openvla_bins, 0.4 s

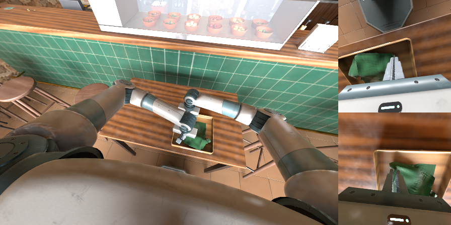R 119 64 823, -2 57 82, 94 28 -18, 12. L 91 168 757, 2 49 87, -94 -28 18, 3. Base. Camera 1543, 0 -53 -85

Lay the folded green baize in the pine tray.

126 127 128 128 128 128 43 126 127 128 128 128 128 44 128 128 128
